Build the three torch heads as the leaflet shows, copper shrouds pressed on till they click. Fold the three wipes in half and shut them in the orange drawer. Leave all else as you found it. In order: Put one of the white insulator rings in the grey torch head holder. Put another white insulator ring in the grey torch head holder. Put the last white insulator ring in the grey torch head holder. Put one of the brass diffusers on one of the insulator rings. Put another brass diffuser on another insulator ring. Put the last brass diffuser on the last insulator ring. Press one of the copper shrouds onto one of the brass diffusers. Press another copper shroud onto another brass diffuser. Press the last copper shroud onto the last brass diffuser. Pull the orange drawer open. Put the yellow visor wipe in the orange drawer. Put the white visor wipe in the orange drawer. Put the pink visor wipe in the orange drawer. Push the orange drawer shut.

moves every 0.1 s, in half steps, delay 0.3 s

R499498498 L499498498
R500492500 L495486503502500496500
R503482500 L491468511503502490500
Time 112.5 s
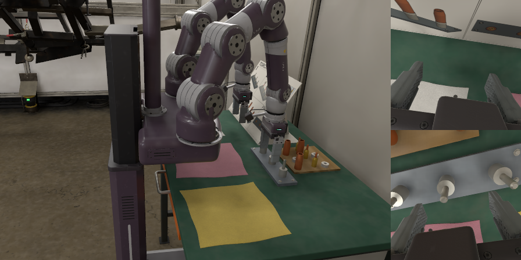C525 R569638498500600500516500401094e546517480 L552636576500600500516500401094e531513565

R506468501 L485446520504506485500
R510456503 L482426530507508478500
R512450504 L480416534507508475500
R512452504 L478414535507506475500
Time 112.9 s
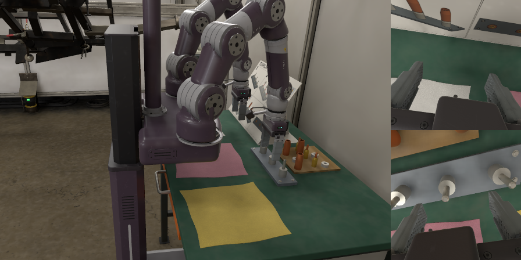C525 R570635498500600500516500401094e545516480 L552632578505600501515500401094e528511565

R514450502 L480414534507508475500
R512452504 L480414534507508475500e418474453
R513450505e490486492 L478412535507508475500e433472454
R513452505e485484489 L478412535509508474500
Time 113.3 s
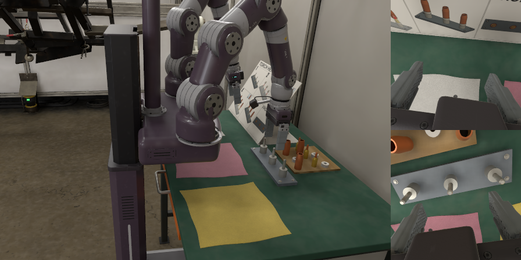C525 R573625499500600500516500401094e542511476 L548615585523597505510503401094e508501559

R512458504500502500500 L482426530507506478500
R508468501 L486444522504504485500
R504480499 L492466513503502490500
hold
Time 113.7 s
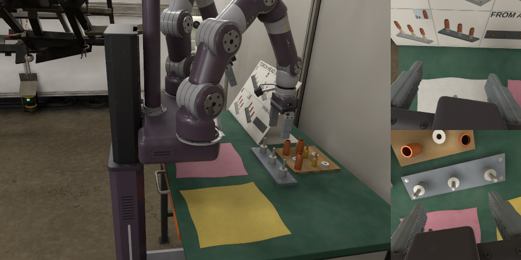C525 R576615500500600500516500401094e538506474 L543597593541591509505508400094e493496548

L500496500
hold
hold
hold
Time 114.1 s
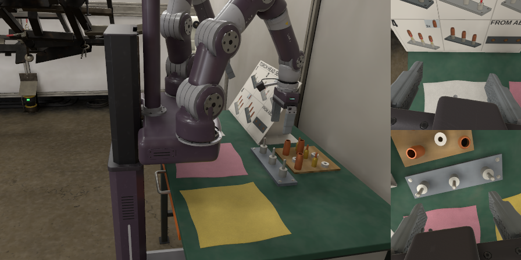C525 R576612501500600500516500401094e537505472 L542591595546588510504509400094e489496543

hold
R499498498 L498500497
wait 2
R499500498500498500495
R506506501500492500500
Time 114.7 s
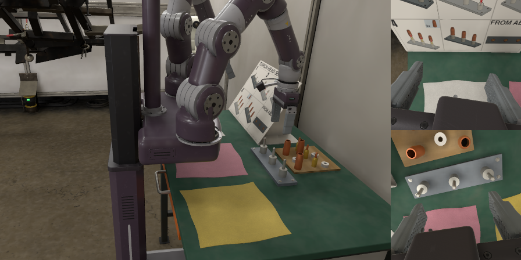C525 R576612501500600500516500401094e537505472 L542591595546588510504509400094e489495543

R515514504500486500491
R525522507500478500500 L499498498
R531528510500472500491
R532530511500468500500 L499498498
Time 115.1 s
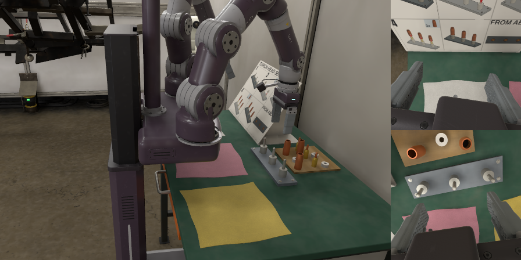C525 R577612501500600500518500402089e537505473 L542591595546588510504509400094e489495543

R532530511500468500491
R532530511502468499500
R532532511502468499490
R532530511500468500500
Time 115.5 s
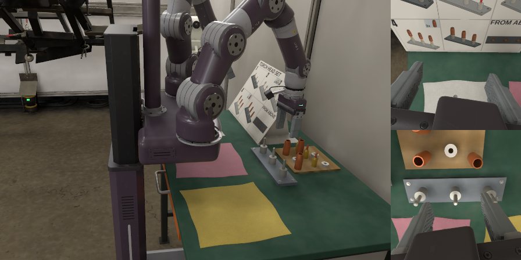C525 R584619503500600500539500408061e544510476 L542591595546588510504509400094e489495543

R532530511500468500491
R532530511502470499500
R531528510502470499496
R525522507502476499500
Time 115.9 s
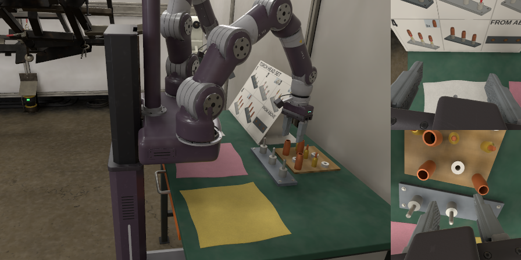C525 R591625506499600499560500420042e551517480 L542591595546588510504509400094e489495543

R516516506502484499500
R508506501502492499500
R502500499
hold
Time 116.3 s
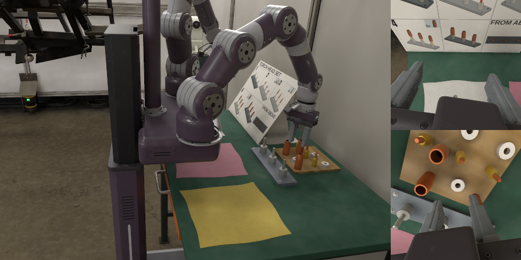C525 R597631509499600500574501433039e556524482 L542591595546588510504509400094e489495543

hold
hold
hold
R500510497499500498500
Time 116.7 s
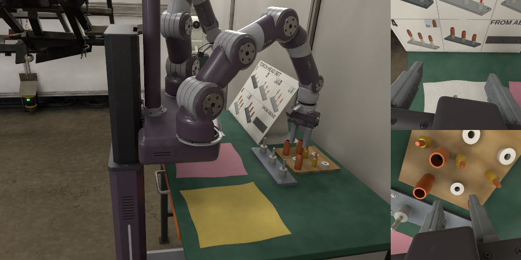C525 R598632509499600500576501435039e557525482 L542591595546588510504509400094e489495543

R500524497
R500538497
R499548496
R500552497
R498550497
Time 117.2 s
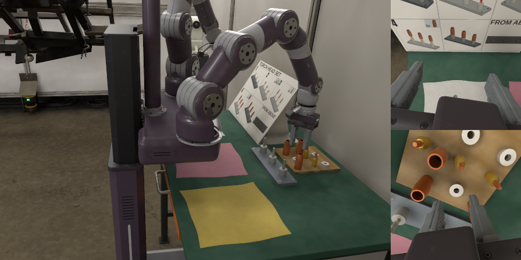C525 R598634509500600500576500435039e558527483 L542591595546588510504509400094e489495543

R496540498
R497526500
R499512498
hold
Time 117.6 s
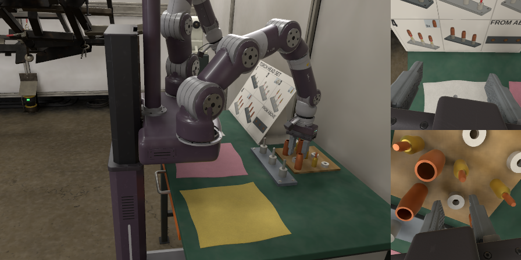C525 R598645508500600500576500435039e562534485 L542591595546588510504509400094e489495543

hold
hold
hold
R497498500500500500496
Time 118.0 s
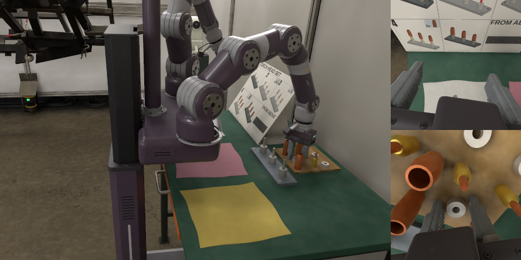C525 R598649508500600500576500435039e563537486 L542591595546588510504509400094e489495543

hold
R499498498500500500496
hold
R499498498500500500496
hold
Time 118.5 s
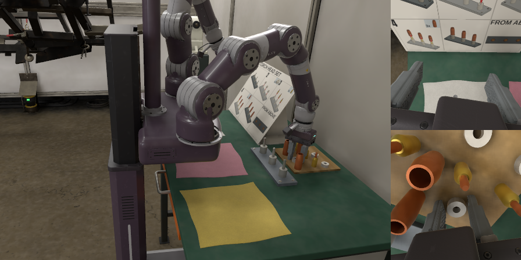C525 R598649508500600500576500435031e563537486 L542591595546588510504509400094e489495543

R499498498500500500496
hold
R499498498502500499496
hold
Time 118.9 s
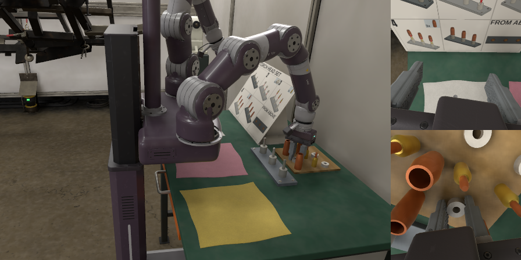C525 R598649508500600500576500435026e563537486 L542591595546588510504509400094e489495543

hold
R496478498
R497456500
R499432498
R496418498498500501500
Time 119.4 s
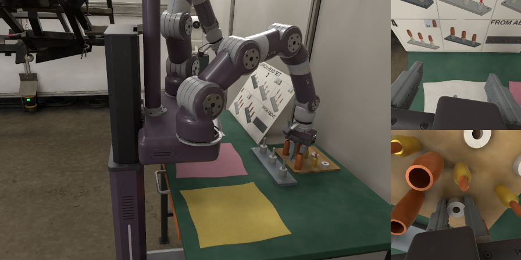C525 R599649508500600500576500435025e563537486 L542591595546588510504509400094e489495543

R487420495
R473436492
R448462485
R426484478
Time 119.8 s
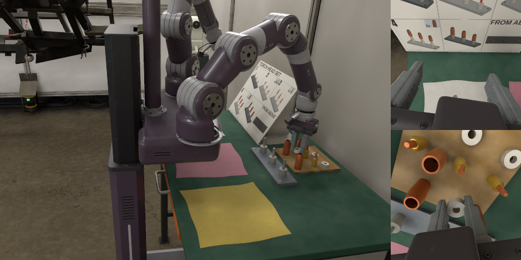C525 R598636508501600500576500434025e558528483 L542591595546588510504509400094e489495543

R414496475
R416502474
R435510480
R456516487
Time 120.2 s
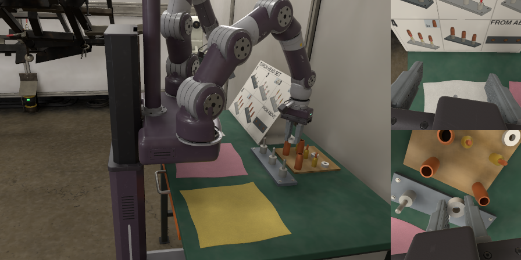C525 R589628506501600500576499434025e550518480 L542591595546588510504509400094e489495543

R478512493
hold
hold
hold
